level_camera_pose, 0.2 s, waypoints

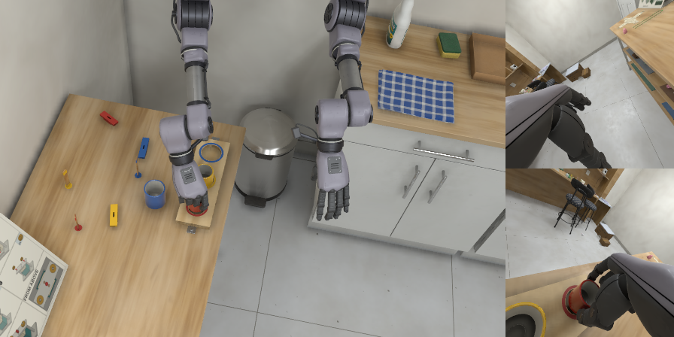R -21 1398 874, 0 100 0, 46 0 -89, 25, tips 14 18 124, 23 72 126, 5 45 63, -12 42 56, -28 39 51. L 290 1250 814, 0 100 0, -15 0 99, 96, tips 15 12 123, 26 -105 124, 5 -106 125, -16 -106 122, -40 -102 103. Base. Camera 1452, 8 81 58, 100 -10 0
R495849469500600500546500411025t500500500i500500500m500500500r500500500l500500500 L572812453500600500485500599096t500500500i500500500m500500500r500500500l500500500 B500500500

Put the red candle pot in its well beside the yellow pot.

R495853469500600500546500411010t504518497i498483496m500500499r500501499l500501500
